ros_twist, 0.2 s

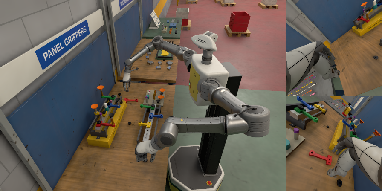R 621 -419 127, -1 0 -100, 33 94 0, 67, tips 12 9 134, 26 92 136, 6 93 136, -11 43 71. L 502 551 333, 0 0 -100, -98 20 0, 26, tips 14 -21 134, 16 -80 136, 7 -47 80, -11 -44 71. Base. Camera 500 1125 1134, -1 -81 -58, -100 5 -5

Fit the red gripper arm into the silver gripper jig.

right_twist: {linear: {x: 0.087, y: 0.095, z: -0.164}, angular: {x: 0.00, y: -0.03, z: 0.61}}
right_gripper: {position: 0.067}
right_thumb: {thumb_x: 0.000, thumb_y: 0.000, thumb_z: 0.000}
right_index: {index_x: 0.000, index_y: 0.000, index_z: 0.000}
right_middle: {middle_x: 0.000, middle_y: 0.000, middle_z: 0.000}
right_ring: {ring_x: 0.000, ring_y: 0.000, ring_z: 0.000}
left_twist: {linear: {x: 0.000, y: 0.002, z: -0.001}, angular: {x: 0.00, y: 0.00, z: 0.00}}
left_gripper: {position: 0.026}
left_thumb: {thumb_x: 0.000, thumb_y: 0.000, thumb_z: 0.000}
left_index: {index_x: 0.000, index_y: 0.000, index_z: 0.000}
left_middle: {middle_x: 0.000, middle_y: 0.000, middle_z: 0.000}
left_ring: {ring_x: 0.000, ring_y: 0.000, ring_z: 0.000}
cmd_vel: {linear: {x: 0.000, y: 0.000}, angular: {z: 0.00}}
